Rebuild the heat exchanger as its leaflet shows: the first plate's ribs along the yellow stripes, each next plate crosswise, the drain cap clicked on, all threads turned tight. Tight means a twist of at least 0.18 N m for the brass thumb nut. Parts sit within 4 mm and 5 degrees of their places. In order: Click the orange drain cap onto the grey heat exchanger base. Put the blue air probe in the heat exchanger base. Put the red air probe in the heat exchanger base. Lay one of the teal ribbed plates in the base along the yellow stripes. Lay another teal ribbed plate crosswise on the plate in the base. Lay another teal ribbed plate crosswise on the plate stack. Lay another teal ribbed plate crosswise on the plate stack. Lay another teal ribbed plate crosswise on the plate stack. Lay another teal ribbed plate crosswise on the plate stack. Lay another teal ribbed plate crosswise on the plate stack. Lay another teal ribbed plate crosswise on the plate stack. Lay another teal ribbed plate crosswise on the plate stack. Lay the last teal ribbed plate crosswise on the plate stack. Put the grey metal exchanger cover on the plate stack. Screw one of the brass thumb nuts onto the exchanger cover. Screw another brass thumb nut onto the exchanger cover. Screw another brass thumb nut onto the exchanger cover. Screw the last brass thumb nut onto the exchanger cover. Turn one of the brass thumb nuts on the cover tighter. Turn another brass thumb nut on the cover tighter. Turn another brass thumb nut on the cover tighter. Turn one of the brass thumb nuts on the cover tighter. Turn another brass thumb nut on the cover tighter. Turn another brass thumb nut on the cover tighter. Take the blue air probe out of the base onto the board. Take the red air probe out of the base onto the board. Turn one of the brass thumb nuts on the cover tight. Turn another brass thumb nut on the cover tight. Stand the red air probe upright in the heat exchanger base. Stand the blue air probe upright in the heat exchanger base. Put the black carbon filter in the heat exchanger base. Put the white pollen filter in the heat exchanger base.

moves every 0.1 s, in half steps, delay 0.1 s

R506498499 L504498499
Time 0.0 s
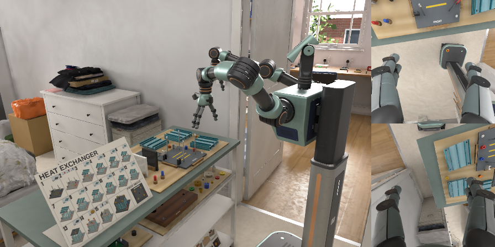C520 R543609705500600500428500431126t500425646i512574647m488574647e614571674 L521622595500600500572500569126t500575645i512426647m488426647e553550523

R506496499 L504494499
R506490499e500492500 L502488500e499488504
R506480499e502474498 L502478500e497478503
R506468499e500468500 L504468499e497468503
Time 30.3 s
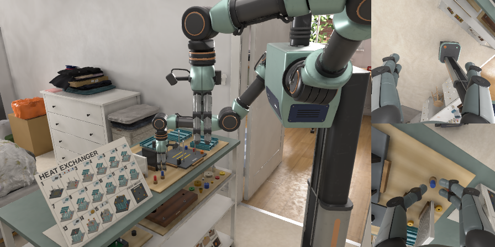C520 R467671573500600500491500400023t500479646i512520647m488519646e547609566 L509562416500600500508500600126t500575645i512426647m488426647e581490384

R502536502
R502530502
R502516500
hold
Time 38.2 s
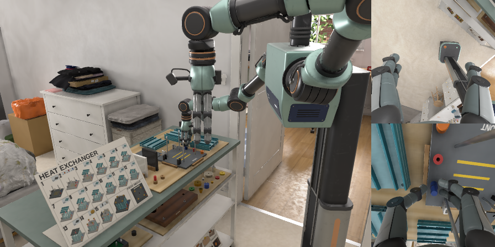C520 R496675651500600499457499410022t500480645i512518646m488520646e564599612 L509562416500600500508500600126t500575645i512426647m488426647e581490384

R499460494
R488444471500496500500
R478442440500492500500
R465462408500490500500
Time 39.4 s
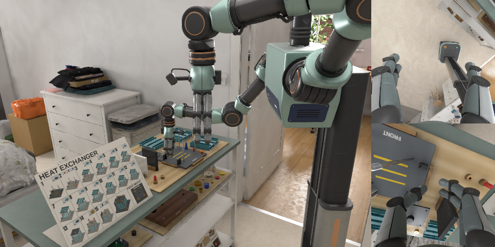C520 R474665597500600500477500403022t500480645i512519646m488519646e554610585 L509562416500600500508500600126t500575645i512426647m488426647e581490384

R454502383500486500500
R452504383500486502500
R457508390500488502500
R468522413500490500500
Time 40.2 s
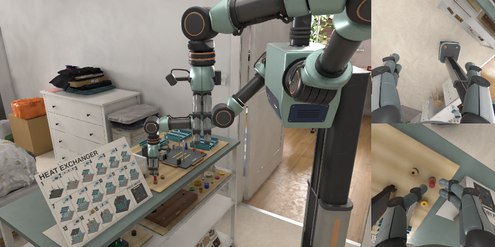C520 R459671561500600501491501400022t500480645i512519646m488519646e538602559 L509562416500600500508500600126t500575645i512426647m488426647e581490384

R505498503
R504498501
R502502500
R502516502
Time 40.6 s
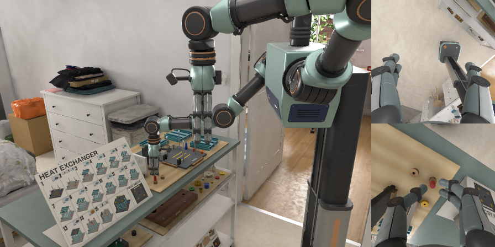C520 R459671561500600500491500400022t500480645i512519646m488519646e539603559 L509562416500600500508500600126t500575645i512426647m488426647e581490384

R501530504
R501534504
R501528504
R503516503
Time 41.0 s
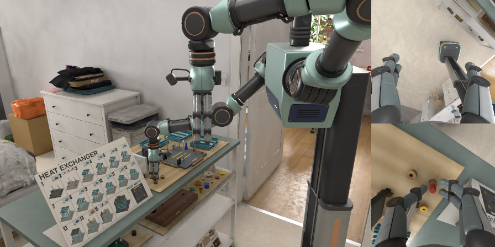C520 R459678562500600500491500400022t500480645i512519646m488519646e537601560 L509562416500600500508500600126t500575645i512426647m488426647e581490384

hold
hold
hold
Rt500505500i500496500m500496500
hold
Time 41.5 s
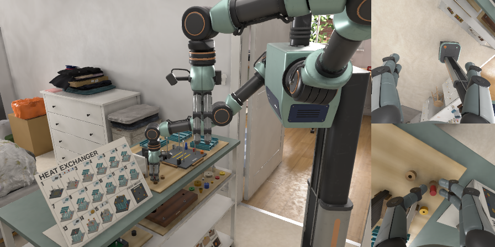C520 R459679562500600500491500400022t500480645i512519646m488519646e537600560 L509562416500600500508500600126t500575645i512426647m488426647e581490384

Rt500505500i500496500m500496500
Rt500505500i500496500m500496500
Ri500496500m500496500
Rt500501500i500499500m500498500
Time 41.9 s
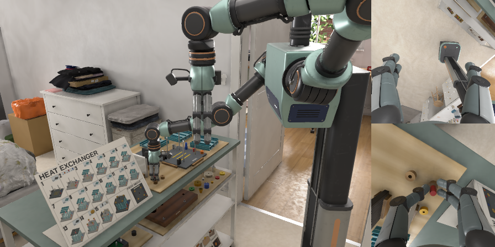C520 R459679562500600500491500400012t500486645i512515646m488515646e537600560 L509562416500600500508500600126t500575645i512426647m488426647e581490384

Rt500503498i500498499m500498499
Rt500505498i500497499m500496499
R503478505
R506444510498504500500m500496499
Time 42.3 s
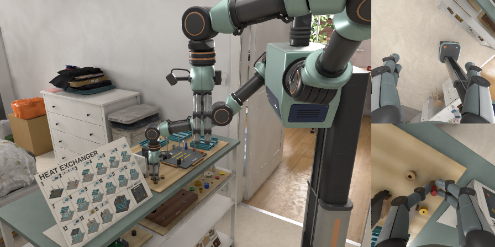C520 R459679562500600500491500400008t500488645i512512646m488514646e537600560 L509562416500600500508500600126t500575645i512426647m488426647e581490384

R519420527498510500500m500495498
R535412555500518500500i500499500
R550422579500524500500
R561436595500526500500
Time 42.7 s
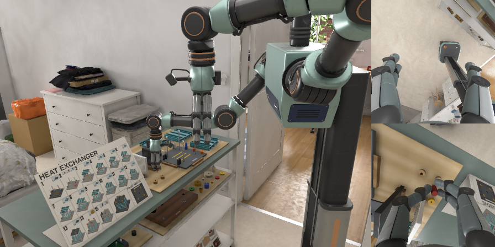C520 R463664567500600500484500401006t500489645i512510645m488514646e543606563 L509562416500600500508500600126t500575645i512426647m488426647e581490384

R563448602500526500500
R563448606500528498500
R563448604498530498500
R563450602498530500500
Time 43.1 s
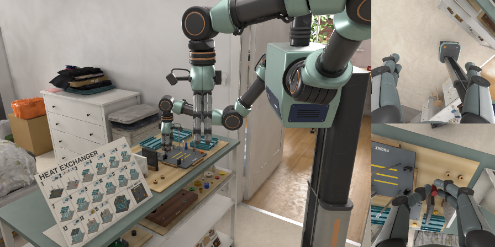C520 R475652588499600500464500407005t500489645i512510645m488514646e553611579 L509562416500600500508500600126t500575645i512426647m488426647e581490384

R562450600500530500500
R564448600500530498500
R565450603500530498500
R564452600500528500500
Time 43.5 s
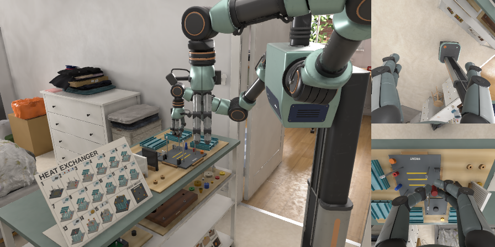C520 R489641611500600500444500417005t500489645i512510645m488514646e564607602 L509562416500600500508500600126t500575645i512426647m488426647e581490384

R563464604500528500500
R563488602498528500500
R556530588498526500500
R540576562500524500500
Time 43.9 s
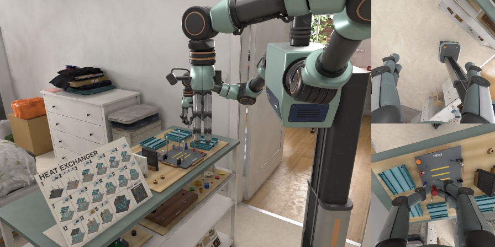C520 R502634633500600500428500431005t500489645i512510645m488514646e580592625 L509562416500600500508500600126t500575645i512426647m488426647e581490384

R521606533500520500500
R510620512500512500500
R502612500502506500500
R501590496
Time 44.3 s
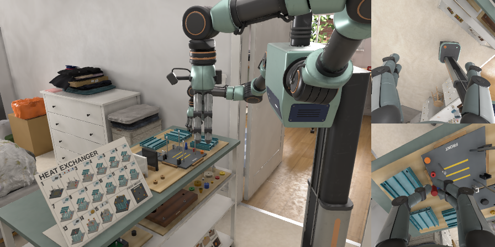C520 R508655642500600499418499442005t500489645i512510645m488514646e585595623 L509562416500600500508500600126t500575645i512426647m488426647e581490384

R502554498
R504524499
hold
R502498498
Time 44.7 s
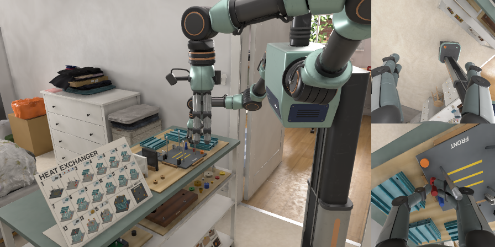C520 R508669642500600500418500443005t500489645i512510645m488514646e583601618 L509562416500600500508500600126t500575645i512426647m488426647e581490384

hold
hold
hold
R500496498
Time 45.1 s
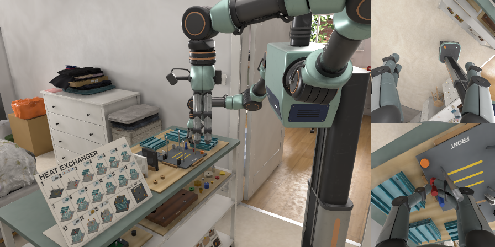C520 R508669642500600500418500443005t500489645i512510645m488514646e583601618 L509562416500600500508500600126t500575645i512426647m488426647e581490384

hold
hold
hold
Rm500494498
R502500500500500502500
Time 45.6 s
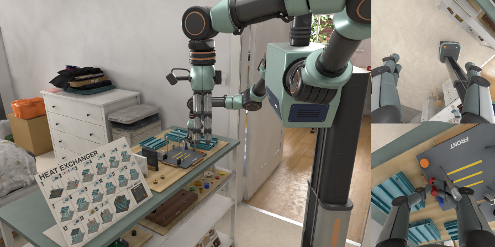C520 R508669642500600500418500443005t500489645i512510645m488514646e583601617 L509562416500600500508500600126t500575645i512426647m488426647e581490384

R502500500499500504500
R502500498499500504500
hold
R502500500500500502500
